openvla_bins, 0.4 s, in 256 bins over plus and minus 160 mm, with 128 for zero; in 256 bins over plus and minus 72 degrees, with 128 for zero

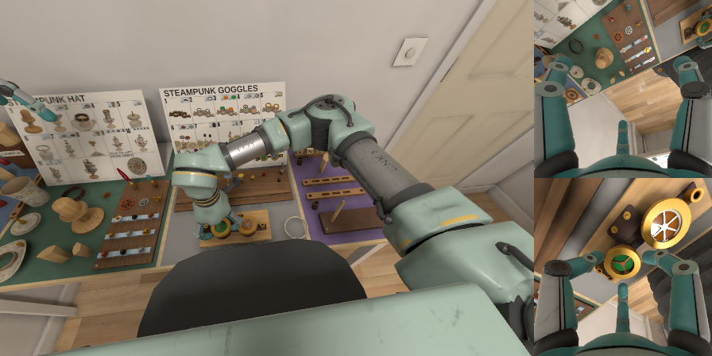R -136 134 557, 0 61 79, 35 74 -57, 63, tips 0 -39 146, 34 20 146, -34 20 147. L -472 -103 336, 0 61 79, 99 -11 9, 142, tips 0 82 147, 71 -41 147, -71 -41 147. Base. Head -8 52. Camera 1386, 0 -61 -79

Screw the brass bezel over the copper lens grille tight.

128 128 128 128 77 62 112 128 128 128 128 128 128 128 128 128 128 128 128 128 128 128 255 128 128 128 128 128 128 128 128 128 128 128 128 128 128
